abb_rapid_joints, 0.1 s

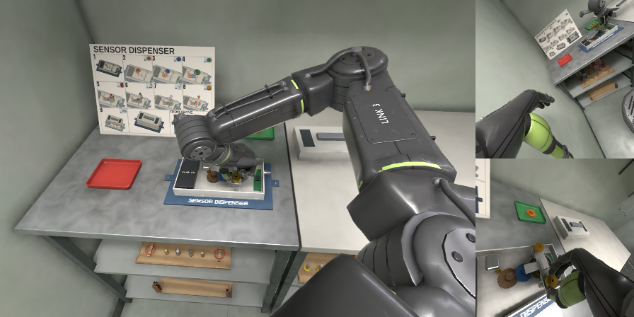R joints 98 46 -111 116 74 -108 158, 411 -277 877, 1 1 -100, 4 -100 -1, 20, tips 15 29 124, 24 64 125, 6 63 126, -10 41 65, -21 39 59. L joints -18 69 70 122 106 -107 -7, 268 415 1075, 0 0 -100, -85 53 0, 96, tips 15 12 123, 21 -106 124, 4 -106 125, -13 -107 122, -28 -104 102. Torso joints 371. Base. Head -36 45. Camera 87 -47 1342, 57 -41 -71, -59 -81 0
T_ROB_R: MoveAbsJ [97.9,45.5,-110.8,116.3,74.1,-107.9,157.6], vmax, fine, tool0;
T_ROB_R: g_MoveTo 19.7;
T_ROB_R: Set_thumb [14.8,29.0,124.0];
T_ROB_R: Set_index [23.8,64.0,125.0];
T_ROB_R: Set_middle [6.4,63.4,125.6];
T_ROB_R: Set_ring [-9.6,40.7,64.8];
T_ROB_R: Set_little [-21.3,38.8,58.7];
T_ROB_L: MoveAbsJ [-18.1,69.0,70.1,121.8,106.4,-106.6,-7.4], vmax, fine, tool0;
T_ROB_L: g_MoveTo 96.0;
T_ROB_L: Set_thumb [15.0,12.0,123.1];
T_ROB_L: Set_index [21.1,-105.7,124.2];
T_ROB_L: Set_middle [4.0,-106.2,125.3];
T_ROB_L: Set_ring [-12.5,-106.9,121.5];
T_ROB_L: Set_little [-28.1,-104.4,102.2];
Set_torso [370.6];
Set_base [0.0,0.0,0.0];
Set_head [-36.0,45.1];

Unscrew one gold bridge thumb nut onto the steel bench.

T_ROB_R: MoveAbsJ [101.0,47.9,-114.4,121.6,68.0,-103.4,148.1], vmax, fine, tool0;
T_ROB_R: g_MoveTo 4.7;
T_ROB_R: Set_thumb [15.5,36.3,122.5];
T_ROB_R: Set_index [23.1,61.1,124.3];
T_ROB_R: Set_middle [6.3,57.8,123.7];
T_ROB_R: Set_ring [-9.6,40.7,62.5];
T_ROB_R: Set_little [-20.3,39.8,55.7];
T_ROB_L: MoveAbsJ [-18.1,69.1,70.2,121.8,106.5,-106.6,-7.3], vmax, fine, tool0;
Set_head [-35.8,45.1];
